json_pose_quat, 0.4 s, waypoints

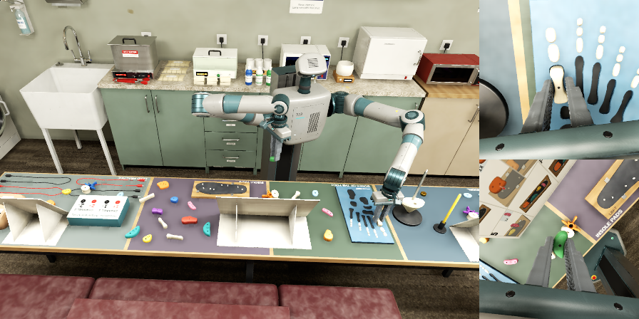R 416 -330 313, 0 0 -100, -99 -15 0, 19. L 692 109 30, 0 0 -100, -24 -97 0, 21. Base. Camera 1439 -879 1178, -74 28 -61, 34 94 2
{"right": {"position": [0.416, -0.330, 0.313], "rotation": [0.002, -0.758, 0.652, -0.001], "gripper": 0.019}, "left": {"position": [0.692, 0.109, 0.030], "rotation": [0.001, -0.993, 0.120, -0.002], "gripper": 0.021}, "base": [0.000, 0.000, 0.000]}

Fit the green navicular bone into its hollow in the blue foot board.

{"right": {"position": [0.449, -0.248, 0.268], "rotation": [0.001, -0.736, 0.677, -0.001], "gripper": 0.000}, "left": {"position": [0.672, 0.117, 0.067], "gripper": 0.054}}
